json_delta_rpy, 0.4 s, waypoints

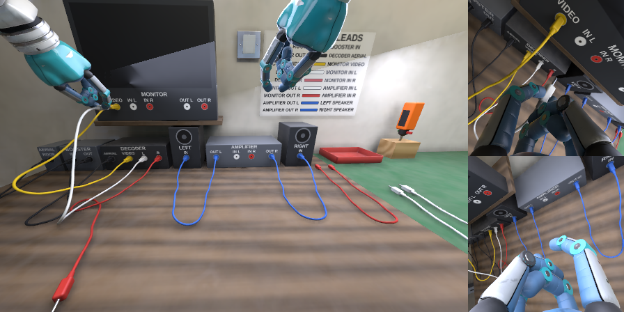R 485 -78 1083, 60 26 -76, -69 -30 -65, 0, tips 0 18 96, 15 0 123, 0 -16 68, -15 0 123. L 559 320 1046, 64 -3 -77, 77 -3 64, 0, tips 0 -18 96, 10 0 121, 0 16 68, -10 0 122. Base. Head 0 20. Camera 170 0 1060, 94 0 -35, 0 -100 0

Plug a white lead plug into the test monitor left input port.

{"right": {"position": {"x": -0.2, "y": 0.0, "z": 0.2}, "thumb": {"thumb_x": 0.0, "thumb_y": 6.0, "thumb_z": -10.8}, "index": {"index_x": -0.1, "index_y": 0.0, "index_z": 0.0}, "middle": {"middle_x": 0.0, "middle_y": -0.9, "middle_z": 9.7}, "ring": {"ring_x": 0.1, "ring_y": 0.0, "ring_z": 0.0}}, "left": {"position": {"x": 65.8, "y": -9.2, "z": -5.1}, "rotation": {"roll": 0.3, "pitch": -0.1, "yaw": 7.2}, "thumb": {"thumb_x": 0.0, "thumb_y": -5.6, "thumb_z": -10.8}, "index": {"index_x": -16.7, "index_y": 0.0, "index_z": -10.7}, "middle": {"middle_x": 0.0, "middle_y": 0.3, "middle_z": 9.3}, "ring": {"ring_x": 17.6, "ring_y": 0.0, "ring_z": -10.8}}, "base": {"forward": 0.1, "left": 0.0, "turn_left": 0.0}}
